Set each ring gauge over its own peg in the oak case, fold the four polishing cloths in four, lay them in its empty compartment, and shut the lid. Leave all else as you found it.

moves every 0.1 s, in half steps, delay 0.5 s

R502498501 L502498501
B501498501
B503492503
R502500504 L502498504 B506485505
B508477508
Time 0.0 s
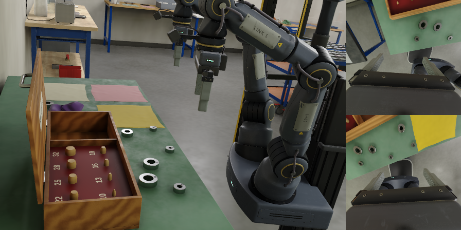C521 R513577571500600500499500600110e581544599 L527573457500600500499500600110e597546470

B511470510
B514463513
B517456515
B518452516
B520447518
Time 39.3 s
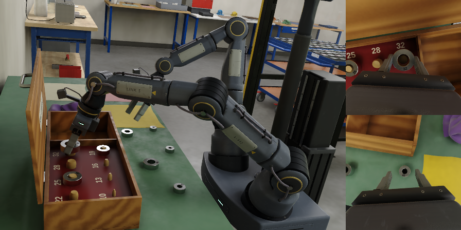C521 R476636571456585472447501585065e568547605 L437636493463593498495500600056e534575471

hold
hold
L503498499499500502511
hold
hold
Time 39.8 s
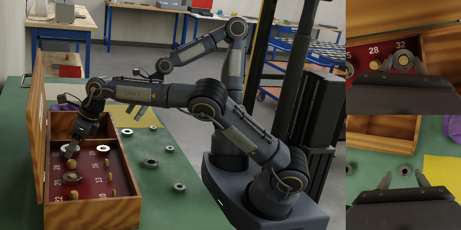C521 R477636571456585472447501585065e568547605 L437639493463593498495500600056e534576470

hold
hold
hold
hold
hold
L503488499
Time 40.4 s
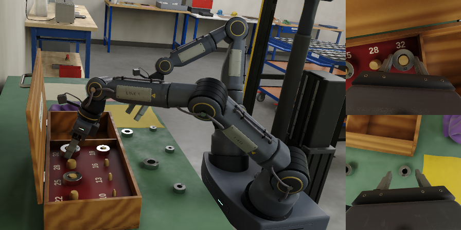C521 R477636571456585472447501585065e568547605 L437639493462593498495500600056e534576470

L503476499
L503464499
L504458498
L507454500
L512452503
L524462507
L535472509
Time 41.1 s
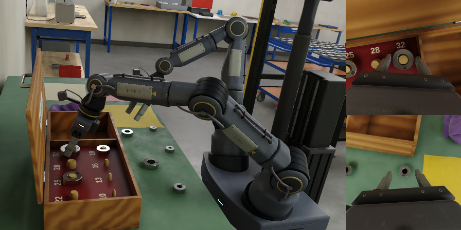C521 R477636571456585472447501585065e568547605 L437636493462593497495501600067e534575471

L547484513
L554494517502498501503
L562498519
L570498521501500498500e543464483
L573498524
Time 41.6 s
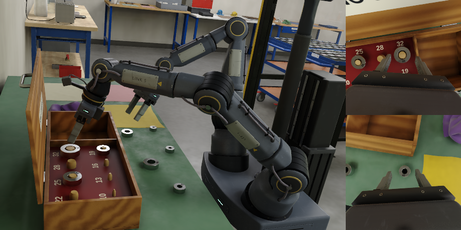C521 R476636571456585472447501585065e568547605 L441625494462593497495501600067e537571471

L578498524
L581498527
L580498525500500500503
L580500525
L581500524
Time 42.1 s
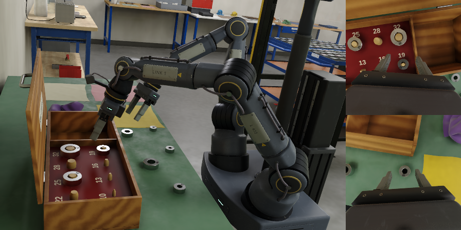C521 R477636571456585472447501585065e568547605 L457624500462592498494500600070e549560468

L576506523
L569514523
L563522521
L558528518501500498500
L549534514
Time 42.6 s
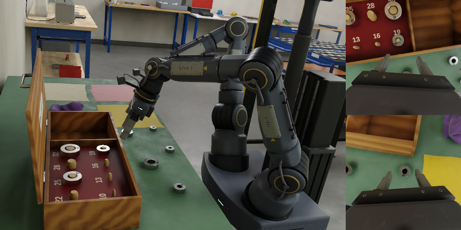C521 R477636571456585472447501585065e568547605 L479624507462592498494500600073e563551466

L541538511
L528538509
L518540505
L509536501
L504532501
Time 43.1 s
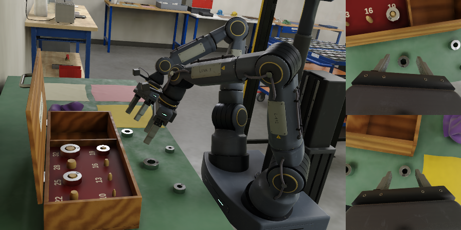C521 R477636571456585472447501585065e568547605 L495629513462592498494500600073e573546466

L503524499
L503516499
L503508499
hold
hold
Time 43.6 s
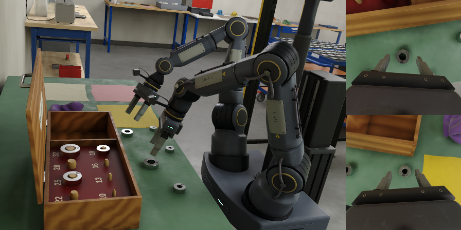C521 R477636571456585472447501585065e568547605 L501639515462593498494500600073e572546469

L501504498
L499510497
L498518496
L498522496
L499524497
L500524500
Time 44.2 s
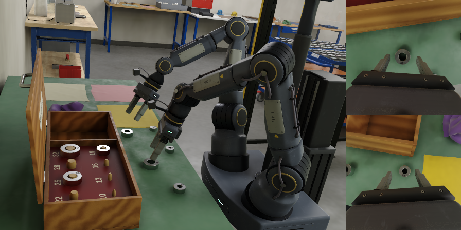C521 R477636571456585472447501585065e568547605 L501644515462593498494500600073e570547470

L501524498
L501524498
L503518499e484508501
L503512499e488506499
L501506498
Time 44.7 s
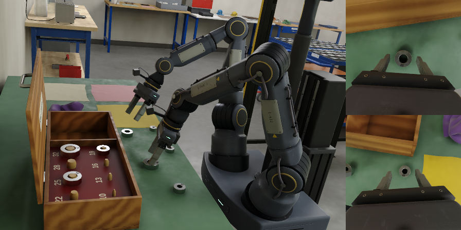C521 R477636571456585472447501585065e568547605 L500648515462593498494500600073e567548472

hold
hold
L503498499500500500471
hold
hold
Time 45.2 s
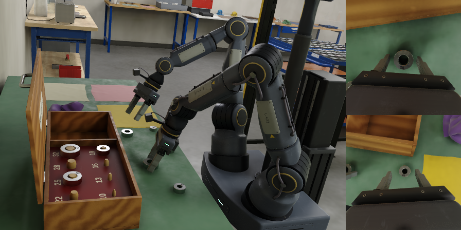C521 R477636571456585472447501585065e568547605 L500655514462593498494500600073e564550473

hold
hold
hold
hold
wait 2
L501498498500500500490
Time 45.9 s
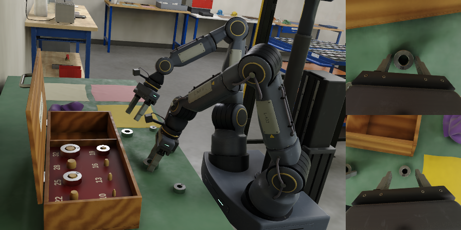C521 R477636571456585472447501585065e568547605 L500655515463593498494500600063e564550473

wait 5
L503486499
L503472499
L503460499
L501448498
L498440496
L493436493
L483434486
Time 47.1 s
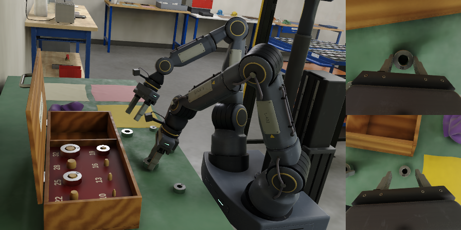C521 R476636571456585472447501585065e568547605 L500653514463593498494500600052e564549473

L471434478
L462440471
L455448467
L448456462
L443468459
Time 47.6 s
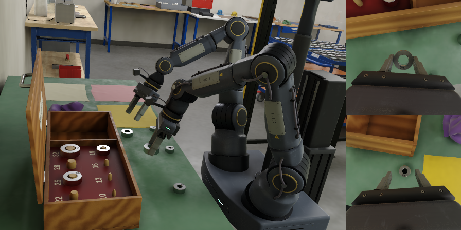C521 R477636571456585472447501585065e568547605 L498638513463593498494500600052e570547468

L438480453
L436492452
L432498451499500502500
L430498450
L433498449
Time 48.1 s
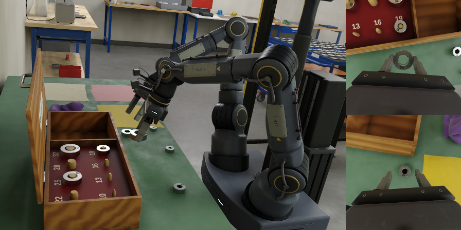C521 R477636571456585472447501585065e568547605 L486624505463593498494500600052e570548463

L435498450
L437498454
L442500458
L447502461
L456504465
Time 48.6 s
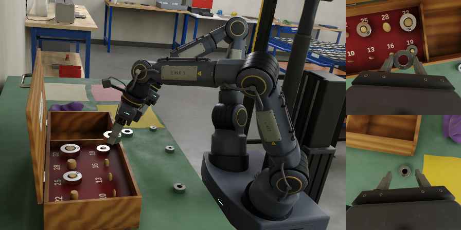C521 R477636571456585472447501585065e568547605 L469623492463593498494500600052e560553461

L463506472
L468510476
L480508484
L490506490
L498502496
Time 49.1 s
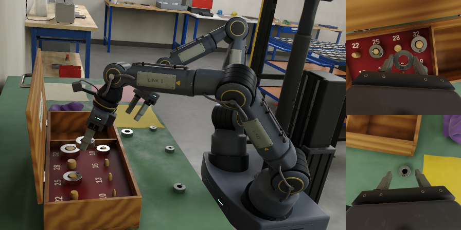C521 R476636571456585472447501585065e568547605 L450624479463593498494500600052e548562460

L501500498
hold
L503498499500502500500
hold
hold
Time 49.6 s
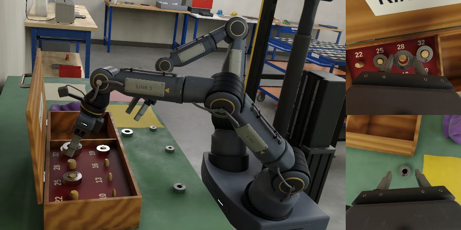C521 R477636571456585472447501585065e568547605 L443627474463593498494500600052e542568460

L503500499
L501504498
L501508498500498500500
L503512499
L503514499
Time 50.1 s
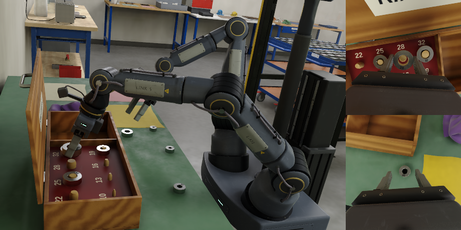C521 R477636571456585472447501585065e568547605 L443627474463593498495500600052e542568460

L503516499
L503518499
L503518499
L503518499
L503516499
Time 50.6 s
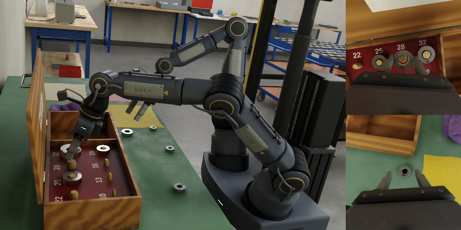C521 R477636571456585472447501585065e568547605 L443630474463593498494500600052e542569460

L503514499
L503512499
L503508499
L502504497
L501502498
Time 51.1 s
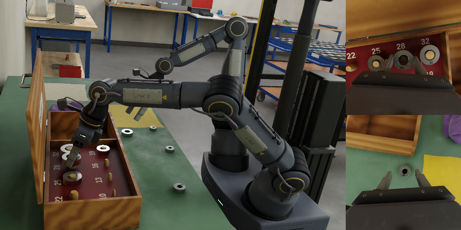C521 R477636571456585472447501585065e568547605 L443636474463593498495500600052e541569459

hold
L503498499
hold
L503500499500500500510
hold
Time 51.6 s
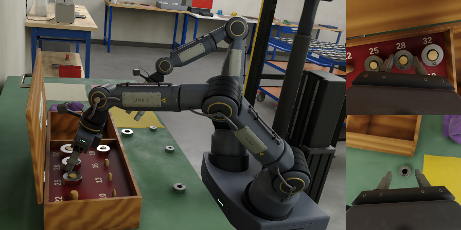C521 R477636571456585472447501585065e568547605 L443639474463593498494500600052e540570459

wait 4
L503486499
L503474499
L503464499
L503458499
L507452500
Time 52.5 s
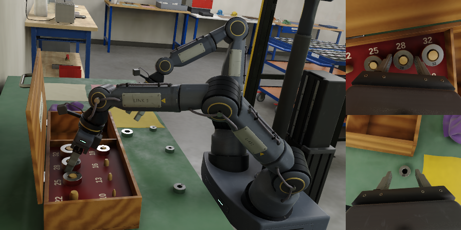C521 R477636571456585472447501585065e568547605 L443639474463593498494500600062e540570459

L513454502e511490495
L523462501
L536472500501500498500
L545484504
L552494506499500497500
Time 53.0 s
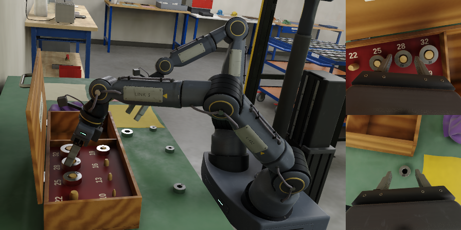C521 R477636571456585472447501585065e568547605 L443632474463593498494500600062e541569460

L560498505501500496500
L567500505501500496497
L573498506501500496500
L578498507500500493496
L582498508
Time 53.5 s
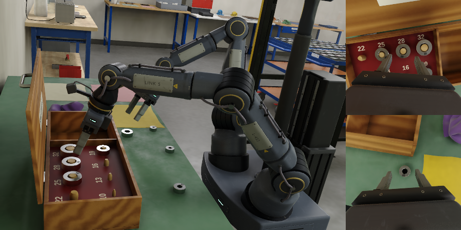C521 R477636571456585472447501585065e568547605 L450624475463593498494500600062e548563457

L585500507501500496500
L588498507500500493500
L586498508500500493500
L586498508502500494500
L585500507502500494500
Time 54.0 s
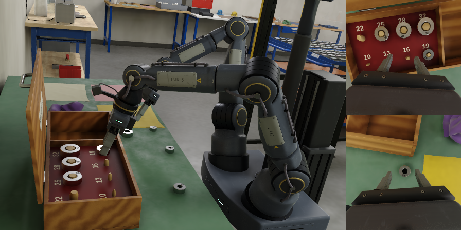C521 R477636571456585472447501585065e568547605 L469623477467594498495500600058e562554455

L582500508500500493500
L579500508
L573506506501500496500
L569514506501500496500
L562522506499500494500
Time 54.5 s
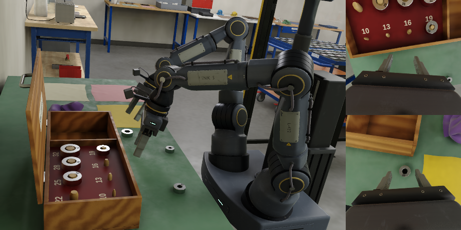C521 R477636571456585472447501585065e568546605 L492623479472596499494500600058e579547452

L555528504
L545534504501500496500
L541538504
L528538502
L516538501
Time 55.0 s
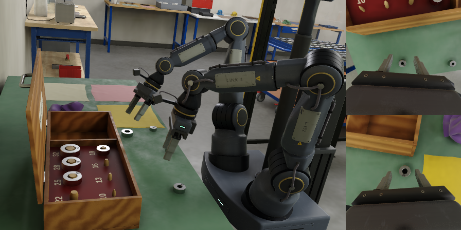C521 R477636571456585472447501585065e568546605 L513625481476597499494500600058e595545451

L507536500
L504532501
L503526499
L503516499
L503508499
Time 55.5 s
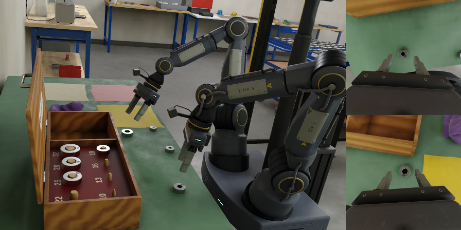C521 R477636571456585472447501585065e568546605 L524635483478598499494500600058e600545450

hold
hold
L500504500
L498512499
L498518499501500498500
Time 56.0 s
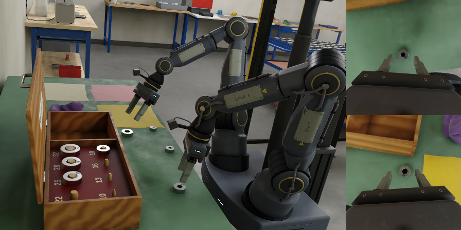C521 R477636571456585472447501585065e568546605 L525643483479598499494500600058e596545451

L498522499
L497526501
L497528501
L500526500
L503524499
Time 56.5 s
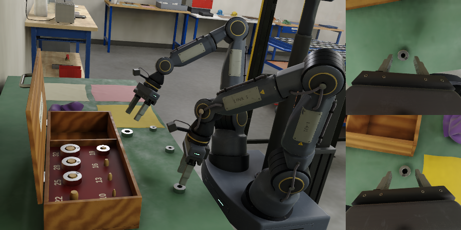C521 R477636571456585472447501585065e568546605 L525645483479598499494500600058e595545451

L503520499
L503512499
L503506499
hold
hold
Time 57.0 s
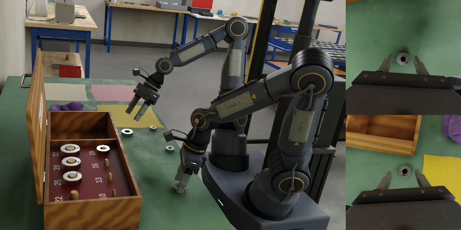C521 R477636571456585472447501585065e568546605 L524653483479598499494500600058e588546451

L503498499500500500470
hold
hold
hold
hold
hold
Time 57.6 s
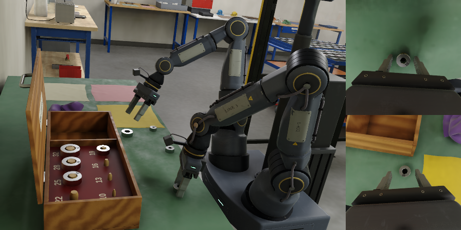C521 R477636571456585472447501585065e568546605 L524656483479598499494500600058e586546452

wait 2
L500488500
L500474500
L503458499
L502448501
L497440501
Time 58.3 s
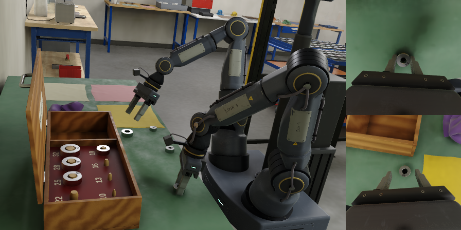C521 R477636571456585472447501585065e568546605 L524655482479598499494500600036e586546452

L491436499
L478434500
L466434501
L454440500
L447448500
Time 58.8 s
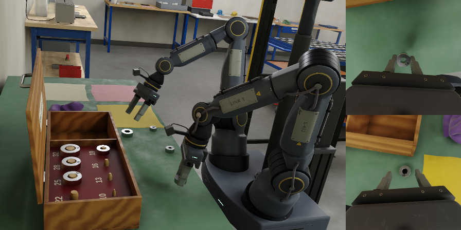C521 R477636571456585472447501585065e568546605 L524646483479598499494500600036e592545451

L440456500
L432468500
L428484499
L425494500
L423498499499500502500
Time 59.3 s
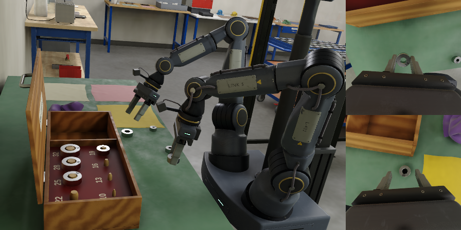C521 R477636571456585472447501585065e568546605 L515629482480598499494500600036e594545451

L425498497
L428500499
L432502500e439528507
L438502499
L443506498
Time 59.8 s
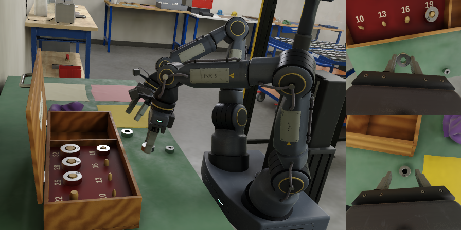C521 R477636571456585472447501585065e568546605 L497623482480598499494500600036e579547453

L454508500
L464510500
L477508499
L487508498
L496504499
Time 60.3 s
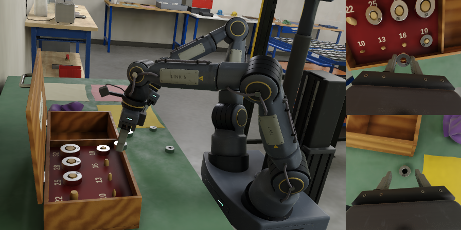C521 R477636571456585472447501585065e568547605 L475624482480598499494500600036e561554456

L500500500
L503498499
hold
hold
L503502499
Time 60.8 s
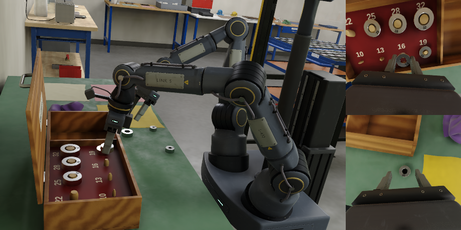C521 R477636571456585472447501585065e568547605 L467627482480598499494500600036e553559458

L503506499
L503510499
L503512499
L506516499
L504518498
L503518499
L503518499
